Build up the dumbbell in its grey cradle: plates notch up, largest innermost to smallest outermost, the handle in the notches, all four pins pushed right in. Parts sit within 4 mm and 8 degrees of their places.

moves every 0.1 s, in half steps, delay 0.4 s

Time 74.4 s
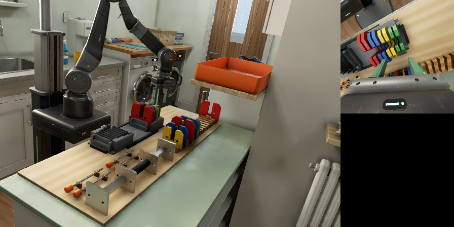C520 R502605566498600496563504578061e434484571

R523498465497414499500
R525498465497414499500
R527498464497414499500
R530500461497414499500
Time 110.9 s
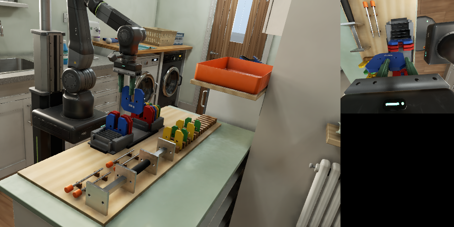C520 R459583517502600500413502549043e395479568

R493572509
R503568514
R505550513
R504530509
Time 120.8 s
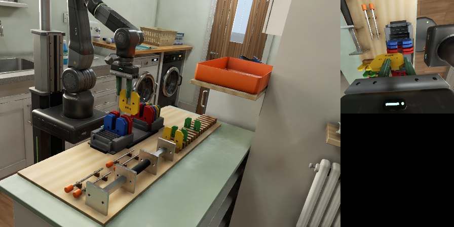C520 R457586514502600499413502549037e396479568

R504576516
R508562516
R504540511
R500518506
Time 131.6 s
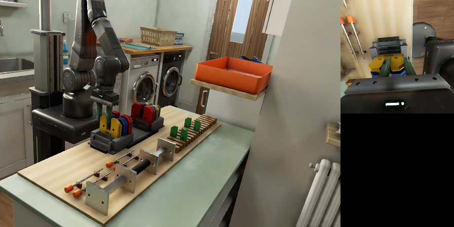C520 R445615508500600500413500549037e417480552

hold
R500498500
hold
hold
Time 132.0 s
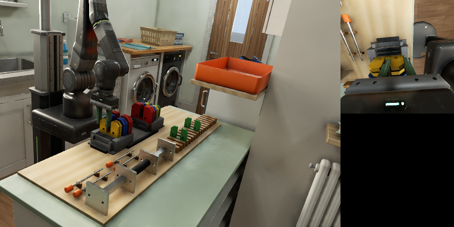C520 R445617508500600501413500549043e418481551

hold
hold
hold
hold
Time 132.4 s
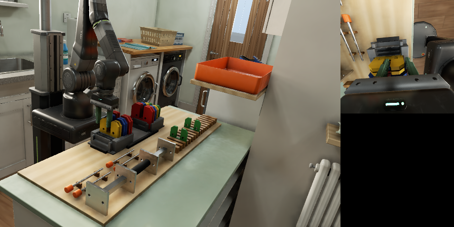C520 R445617508500600501413500549045e418481551

hold
R501500502
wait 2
R500500500
hold
R500498500
R500482500
R500464500
R506446504
R515438511
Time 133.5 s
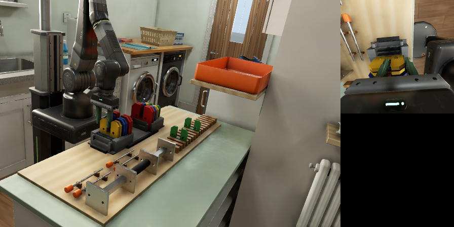C520 R445616508500600501413500549045e418481551

R536452527499500498500
R558472540
R575488551499500498500
R585496560499500498500
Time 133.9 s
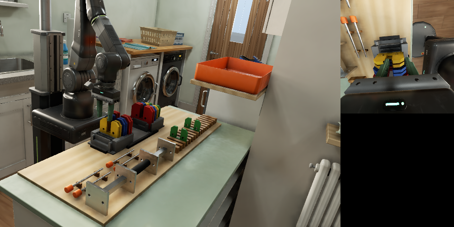C520 R447606509500600501413500549045e409479558

R586500564499500496500
R588502563498502494500
R588502563
R590500562500500496500
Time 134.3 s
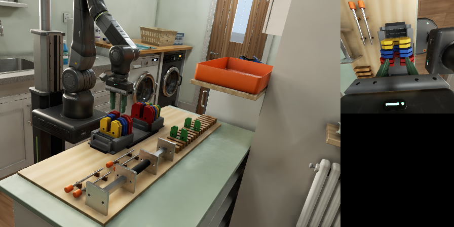C520 R462602520502600499413502549045e409479561

R588500563500500494500
R588502563498500494500
R588502563498500494500
R588502563498500494500
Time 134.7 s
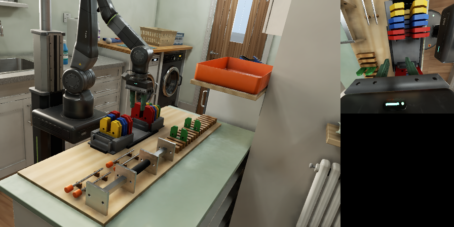C520 R482602533504600497413505549045e418480561

R588500563
R588500563500500496500
R587502561500500494500
R585504560498500494500
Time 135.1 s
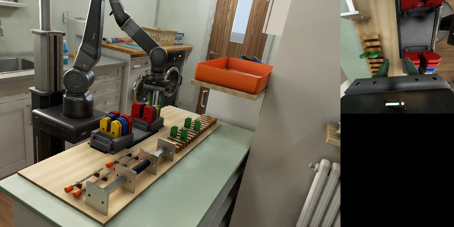C520 R501602547508600495413509549045e429482565

R584510554
R581520544500500496500
R565534520
R545546500
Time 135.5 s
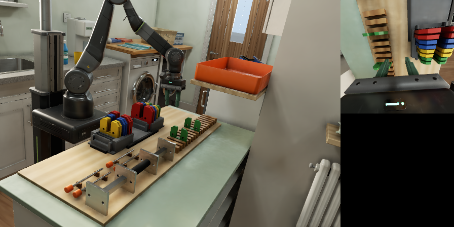C520 R521602561510599493414512549045e443487570

R529544491499500498500
R517534489
R508522493
R500512496
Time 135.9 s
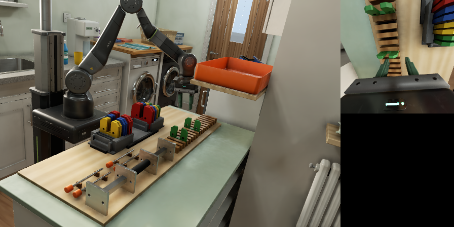C520 R536610566512599493414513549045e457494574

hold
hold
hold
hold
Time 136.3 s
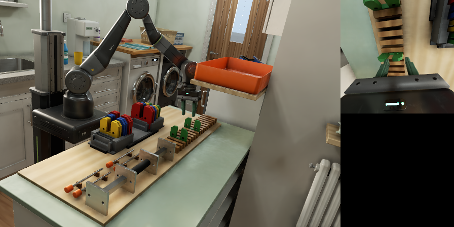C520 R539615565512599493414514549045e462497574

hold
R497496497
R495496498
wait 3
R499508498500498500500
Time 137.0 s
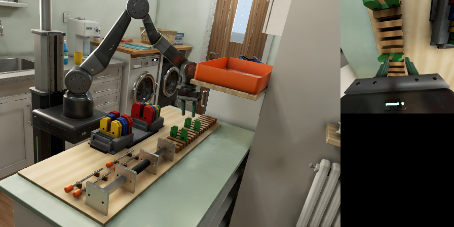C520 R538615564512599493414514549045e461497574

R499520496
R500530496
R501532497
R501528497
R497520499502500499477
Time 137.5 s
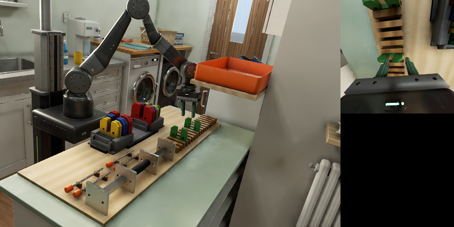C520 R539618564512599493414514548045e463498574

R490508502
R483500506
R487496505
hold
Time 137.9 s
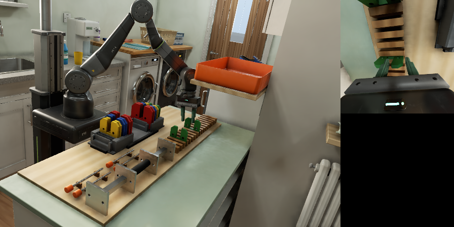C520 R539624564512599493414514548045e467501574

hold
hold
hold
R491484504
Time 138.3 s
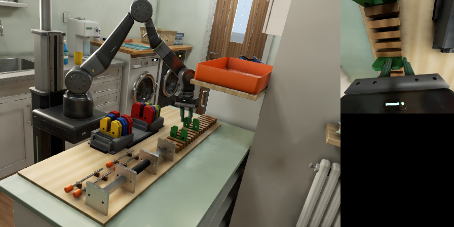C520 R537624565512599494414514548031e466500574

R482464509
R475436512
R471412513500500500500
R469400514
R466398511501498502500
R454406496
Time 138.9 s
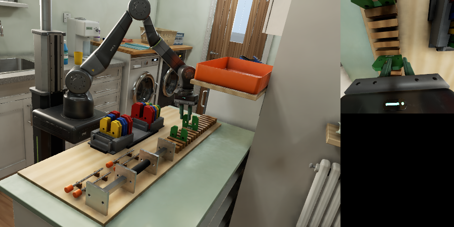C520 R534617567512599494414513549031e459496574

R441418480501500502500
R428442461
R421464444501500502500
R418482435501500504500
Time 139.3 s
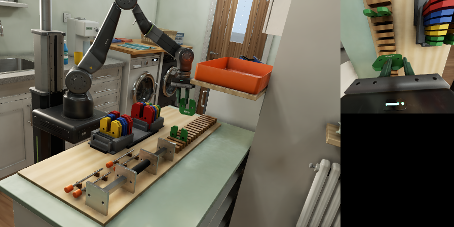C520 R526596568510599494413512548031e443487572

R416492431
R416498431501500502500
R415498429501500504500
R417496429501500504500
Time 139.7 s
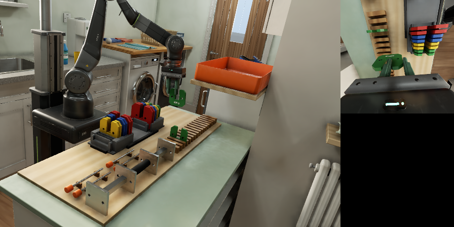C520 R510588557508600495413510548031e426481567

R418496431501500502500
R416498431501500502500
R416498431501500504500
R418498431
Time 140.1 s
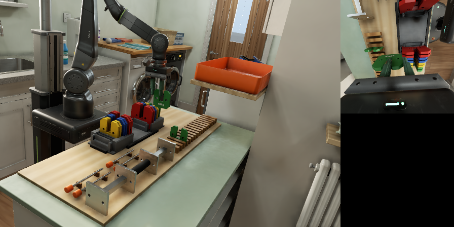C520 R491588542506600497413507548031e413479564

R418498431499500503500
R418498431499500503500
R418498431501502504500
R420498430
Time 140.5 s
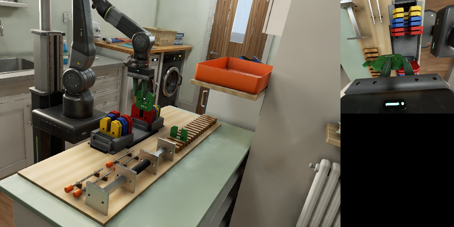C520 R473588527504600499413504548031e402479564

R422500431499500503500
R434514444
R448534460499500503500
R471558479
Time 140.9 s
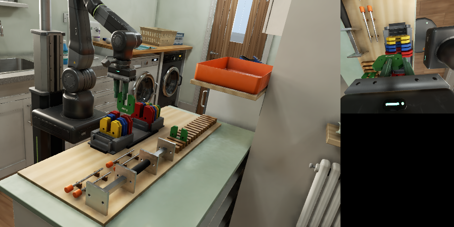C520 R455588512502600500413502549031e398479566

R490574495501500502500
R500570504
R504554505
R502532506
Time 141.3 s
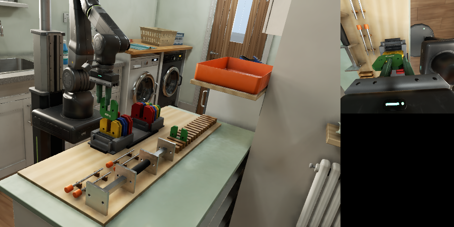C520 R443596503501600500413501549031e403479563

R501514504
hold
R500498500
hold
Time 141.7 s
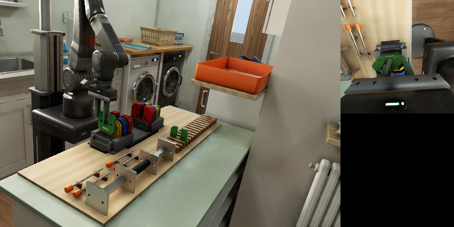C520 R444609504500600500413500549031e412479555

hold
hold
hold
R501498502
R501498504
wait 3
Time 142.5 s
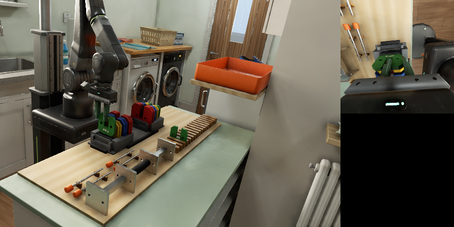C520 R444609504500600500413500549031e412480554

R500506500499498498500
R500514500
R501522502
R501524502
R500524500
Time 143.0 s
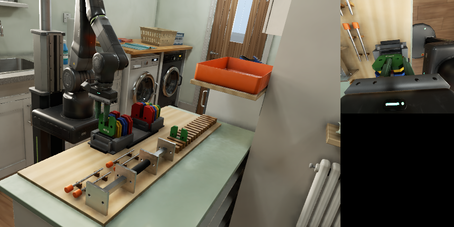C520 R444610504500600500413500549031e413480554

R498524501500500500510
R499514503500500500508
hold
hold
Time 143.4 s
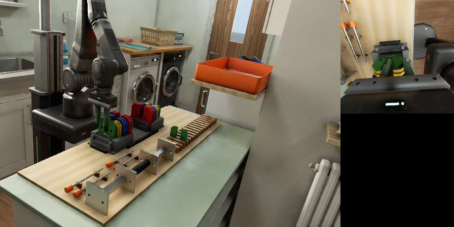C520 R444616504501600500413500549031e418481550

hold
hold
hold
hold
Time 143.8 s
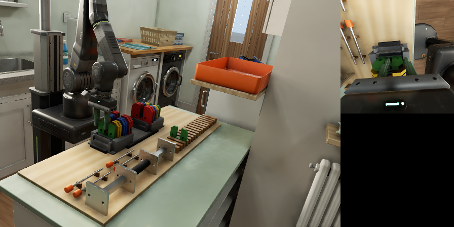C520 R444618505500600500413500548039e419481548

R500484500
R500464500500500500504
R505446502499500498500
R515436505
R536442516
R559460527499500498500
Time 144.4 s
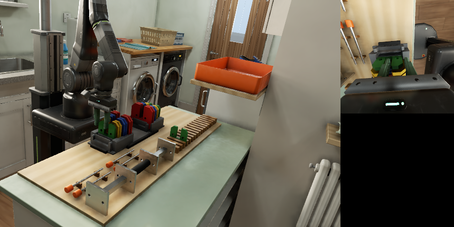C520 R444615504501600500413500549039e416480551

R577482535499500496500
R588494539499500496500
R594500544499500496500
R596502545498502494500
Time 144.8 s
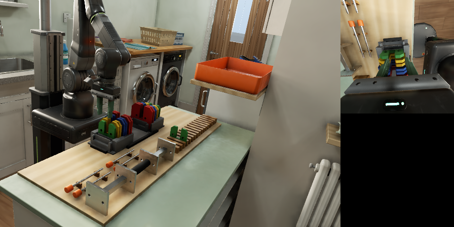C520 R450603507502600499413502549043e408479559

R594502546498502494500
R594500544498500494500
R595500543499500492500
R595500543499500492500
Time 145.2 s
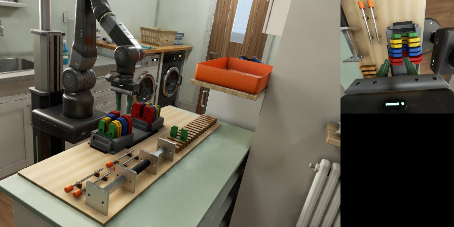C520 R469601516504600497413505549043e415480559

R594502544498500494500
R593506542498500494500
R590516534
R581526523499500496500
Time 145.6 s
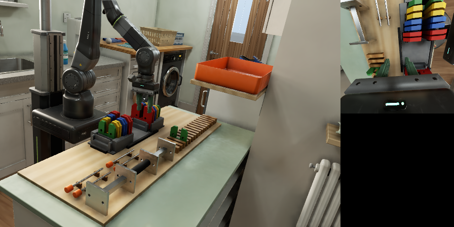C520 R490601525508600495413509549043e426481559

R564540506499500496500
R543550494
R525544488
R514532491
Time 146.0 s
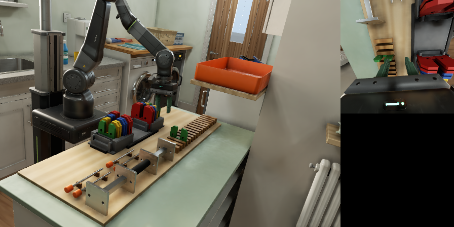C520 R510604533510599494414512549043e440486560

R507520495
R501510497499500498500
R499504498
hold
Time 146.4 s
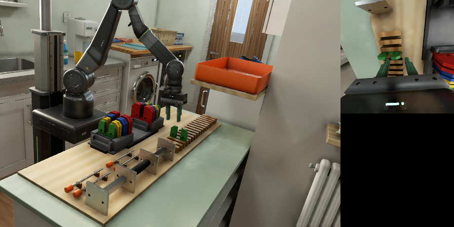C520 R520614532512599493414513549043e451491559

hold
hold
hold
hold
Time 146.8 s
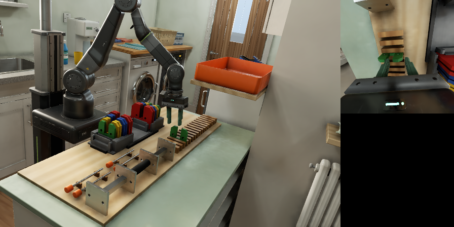C520 R520616532512599493414514549043e453492559

R496496500
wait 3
R498510501
R499520498
R501528497500498500500
R501532497
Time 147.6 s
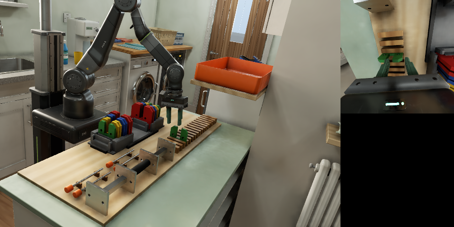C520 R520615532512599493414514549043e452491559

R500528500
R500520500502500499479
R491508504
R483500506
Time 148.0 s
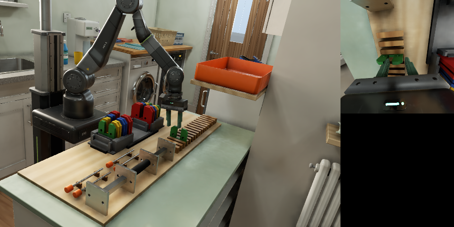C520 R521620531512599493413514548043e457494558

R485498506
hold
hold
hold
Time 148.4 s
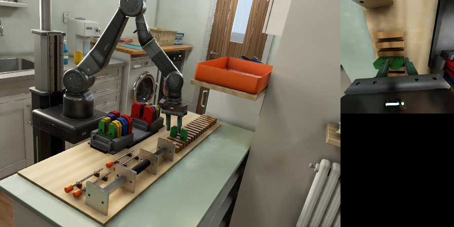C520 R520624532513599494413514548038e458494558

hold
R491484505
R482464509
R470436516
R459416522500500500500
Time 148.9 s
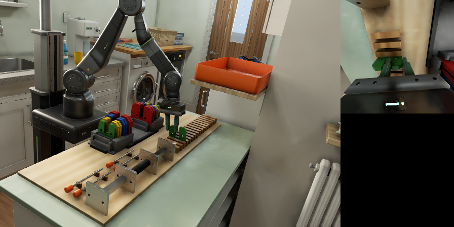C520 R519624532512599494413514548031e457494558

R454404524501500502500
R448402522
R440408510501500504500
R428418497
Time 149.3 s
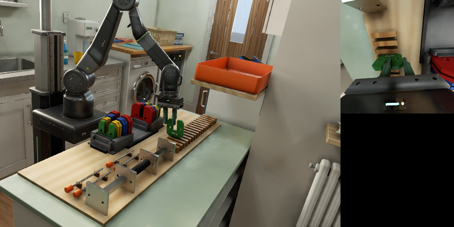C520 R513612536512599494413513548031e445488560

R418440476503500503500
R409462458503500503500
R408480443501500504500
R408492437501500504500
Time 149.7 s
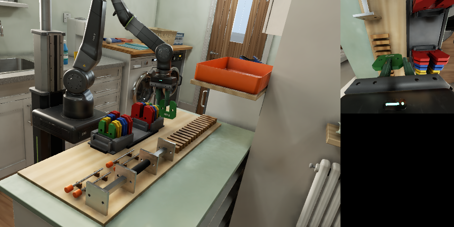C520 R500593538509599495413510548031e422481563

R411498433501500504500
R411498433500500504500
R411496433500502504500
R409498434501502504500
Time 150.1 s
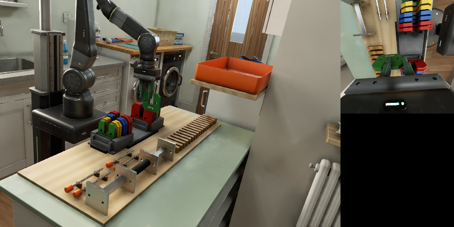C520 R480588527506600497413507548031e407479563

R411498433501500504500
R413500435
R424512446500500504500
R439530459
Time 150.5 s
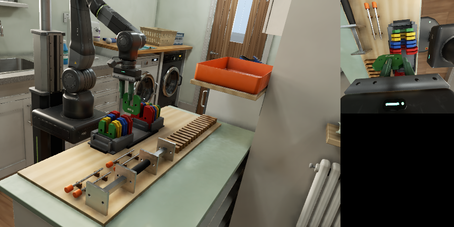C520 R460588513504600499413504549031e400479565

R465556477
R485574493501500502500
R497572503
R502556506
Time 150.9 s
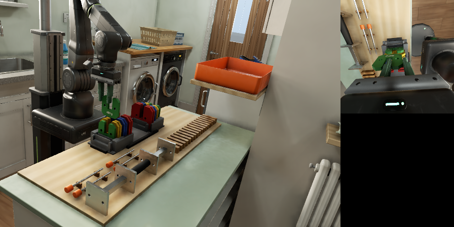C520 R443591501501600500413501549031e402479564

R500534506
R499516503
hold
R501498502
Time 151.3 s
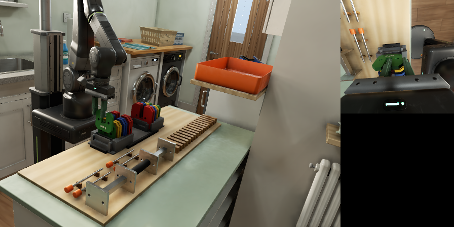C520 R442607501500600500413500549031e411479555

R501498502
hold
hold
hold
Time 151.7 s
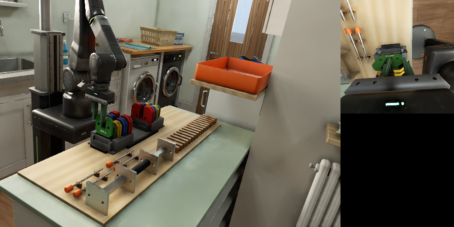C520 R442609501500600500413500549031e413480553

hold
R503498501
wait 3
R499504503
R499512503
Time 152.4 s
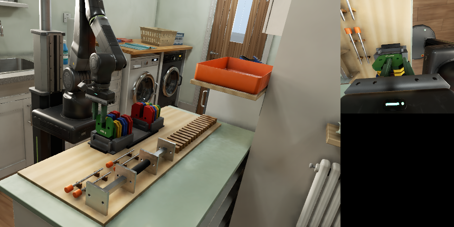C520 R442609501500600500413500549031e413480553

R499520503499498498500
R501524502
R500524500
R500522500500500500510
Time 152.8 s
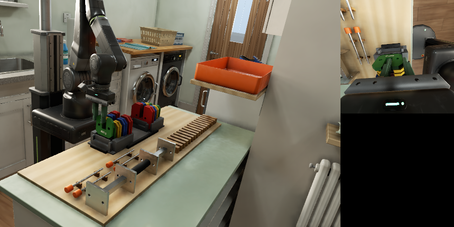C520 R442611501500600500413500549031e414480552

R498512501500500500508
R499502503
hold
hold
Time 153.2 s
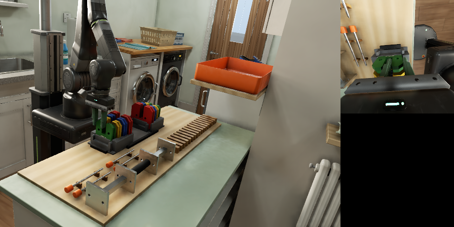C520 R442617501500600500413500548031e419481547

hold
hold
hold
R500484500
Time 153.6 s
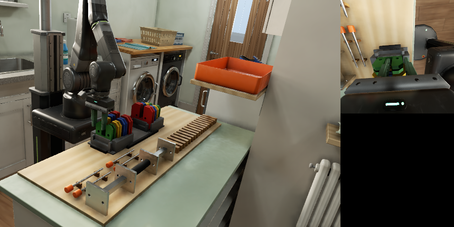C520 R442617501501600500412500548039e419481547

R501466497
R503456490
R511456479500500500507
R528470462
R545486444
R557498429
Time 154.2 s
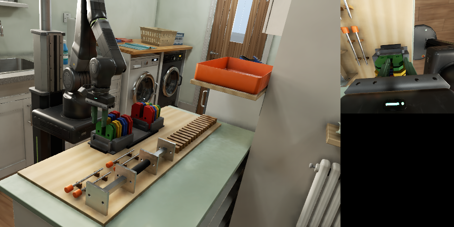C520 R442611500501600500412501548039e415480551

R562500421
R564500420
R562500421
R562500421
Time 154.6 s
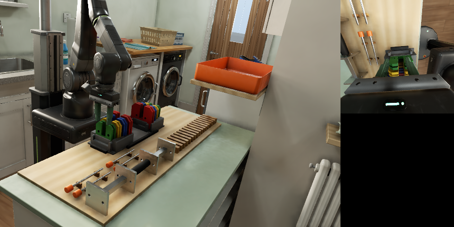C520 R453607486500600500412500548046e420482545

R565502422
R569506427
R568512431498502501500
R569522444
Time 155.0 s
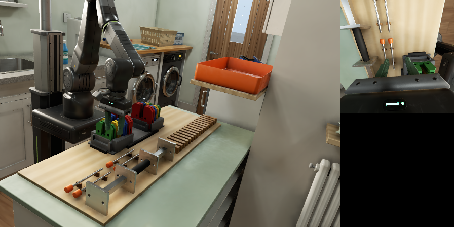C520 R465607470500600501412500548046e431488531

R565530458
R548526473499500498500
R527520486
R513514495
